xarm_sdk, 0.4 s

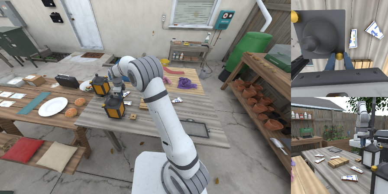R 538 389 200, 1 0 -100, 100 -1 1, 24. Base. Camera 4 156 760, 69 5 -72, 7 -100 0
arm.set_servo_cartesian([538.3, 389.0, 199.8, 179.7, -0.1, 89.3])
arm.set_gripper_position(184)
base.move(0.0, 0.0, 0.0)

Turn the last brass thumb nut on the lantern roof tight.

arm.set_servo_cartesian([538.0, 389.1, 198.5, 179.7, -0.1, 53.7])
arm.set_gripper_position(299)
base.move(0.1, 0.0, 0.0)
